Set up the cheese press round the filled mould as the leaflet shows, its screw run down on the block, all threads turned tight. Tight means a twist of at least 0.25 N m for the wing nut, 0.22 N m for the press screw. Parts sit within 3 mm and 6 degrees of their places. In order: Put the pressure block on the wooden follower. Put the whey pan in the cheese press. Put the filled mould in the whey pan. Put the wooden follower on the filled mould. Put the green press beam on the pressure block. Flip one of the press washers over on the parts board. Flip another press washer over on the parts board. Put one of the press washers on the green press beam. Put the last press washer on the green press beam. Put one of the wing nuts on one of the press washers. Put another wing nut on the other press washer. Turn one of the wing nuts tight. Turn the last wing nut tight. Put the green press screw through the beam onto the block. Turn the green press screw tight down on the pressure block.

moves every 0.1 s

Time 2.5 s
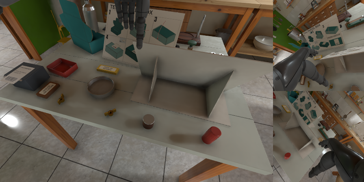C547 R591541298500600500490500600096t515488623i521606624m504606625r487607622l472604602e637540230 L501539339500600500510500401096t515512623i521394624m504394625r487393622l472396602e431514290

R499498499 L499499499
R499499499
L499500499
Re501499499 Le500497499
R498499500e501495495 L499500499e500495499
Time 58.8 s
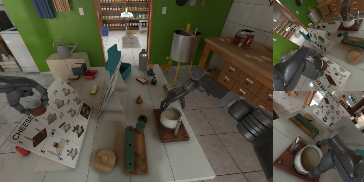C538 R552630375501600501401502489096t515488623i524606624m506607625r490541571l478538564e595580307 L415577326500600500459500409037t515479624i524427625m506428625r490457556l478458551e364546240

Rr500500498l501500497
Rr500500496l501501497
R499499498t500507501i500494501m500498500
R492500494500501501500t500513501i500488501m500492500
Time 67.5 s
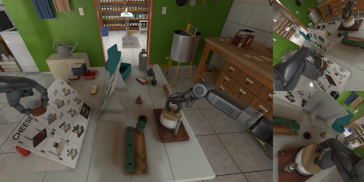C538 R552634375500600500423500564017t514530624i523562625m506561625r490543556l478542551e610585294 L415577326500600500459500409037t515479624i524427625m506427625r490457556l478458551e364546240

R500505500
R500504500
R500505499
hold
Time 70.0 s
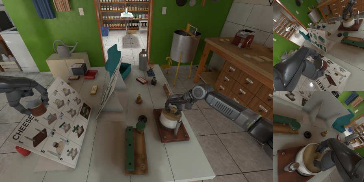C538 R552637375500600501423500564028t514524624i523567625m506566625r490543556l478542551e609586294 L415577326500600500459500409037t515479624i524427625m506427625r490457556l478458551e364546240

Rt501509501i501491500
Rt501511500i501496500m500495500
Rt501506500i500501500m501500500
R501500500i499498499m500498499
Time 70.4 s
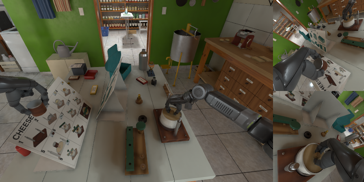C538 R552637375500600500423500564019t514529625i524564625m506563626r490540566l479539559e609586294 L415577326500600500459500409037t515479624i524427625m506427625r490457556l478458551e364546240

Rt501507498i499494499m500496498
Rt501512496i499492498m499492497r500500497l500500498
R501500499t502515495i499491498m500492497l501500497
R502500499r500500497
R503500500r500500497l501501497
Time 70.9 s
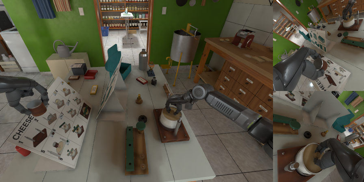C538 R552637375500600501423500564016t515530624i524562626m506561625r490540562l479539556e609586294 L415577326500600500459500409037t515479624i524427625m506427625r490457556l478458551e364546240

Rt501514496
Rt501511497i499494498m499495498l500500499
Rt500504499i500498499m500498499r500500501l500499501
Rt500499500i500501500m500501500
Rt500499500i500501500m500502500
Rt500498500i500502500m500502500r500500501
Rt500497500i500503500m500502500
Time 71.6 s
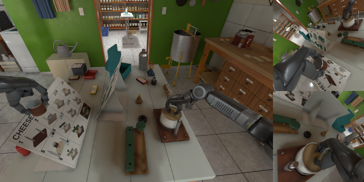C538 R552637375500600501423500564020t515528624i525564625m506563625r490540562l479539556e609586294 L415577326500600500459500409037t515479624i524427625m506427625r490457556l478458551e364546240

Rt500495500i499506500m500506500r500500501l500500501
Rt500494500i499506500r500500502l500500502
Rt500494500i499505500l500500503
Rr500500502l500500502
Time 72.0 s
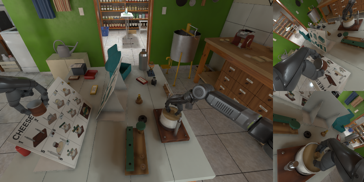C538 R553637375500600501423500564031t515523624i523570625m506569625r490540564l479539558e609586294 L415577326500600500459500409037t515479624i524427625m506427625r490457556l478458551e364546240

Rt500497501i500502500r500500502
Rt500502500i501500500m500499500
Rt501508499i500497499m500497499r500501500l500501500 Lt500484496i499509498
Rt501514497i499493499m500494498r500500497l501501498
Rt501514497i499493499m500494498
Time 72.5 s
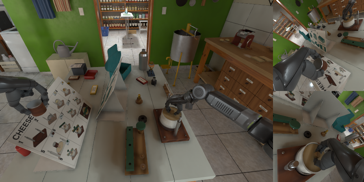C538 R553637375500600500423500564023t516529623i523567625m506566624r490540565l479539558e609586294 L415577326500600500459500409036t515479624i524427625m506427625r490457556l478458551e364546240

R500499499t499496501i500501501m500503501r500500501l500500501
Rt499492502i501503501m500505502
Rt499491502i501504501m500506502
R500495499t500495501m500502500
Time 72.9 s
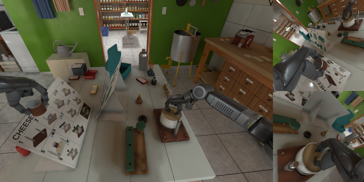C538 R552637375500600501423500564029t515525624i524569626m506569626r490540565l479539559e609586293 L415577326500600500459500409036t514479624i524427625m506427625r490457556l478458551e364546240

R501487499499500500500t500496501i500501500e502492502
R501476500t500499500i500499500e504488502
R501466500t500502500e504486503
R500465499e504487502
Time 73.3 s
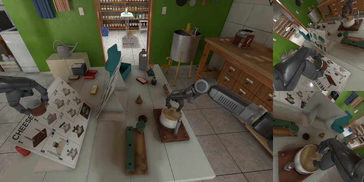C538 R553627375500600500423500564031t515523625i524569626m506569625r490540566l479539559e610582294 L415577326500600500459500409036t514479624i524427625m506427625r490457556l478458551e364546240

R500467499
R500477499
hold
hold
